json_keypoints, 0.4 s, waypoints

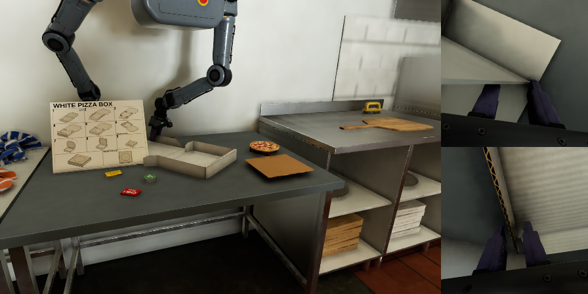R 382 -39 30, 32 15 -94, -41 91 0, 26. L 338 341 31, -23 33 -92, 97 1 -24, 40. Base. Camera -1005 526 461, 76 -57 -31, -59 -81 2
{"right": {"points": [343.5, -56.7, 142.6, 391.7, -60.3, 30.3, 372.6, -17.9, 30.4]}, "left": {"points": [366.1, 301.4, 140.9, 367.2, 341.1, 23.8, 309.0, 340.3, 38.4]}, "base": [0.0, 0.0, 0.000]}

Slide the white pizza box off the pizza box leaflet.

{"right": {"points": [343.9, -58.2, 132.3, 388.8, -49.2, 20.9, 380.4, -30.5, 20.9]}, "left": {"points": [366.1, 301.3, 140.8, 367.1, 341.1, 23.7, 308.9, 340.2, 38.3]}, "base": [-0.1, 0.0, 0.000]}
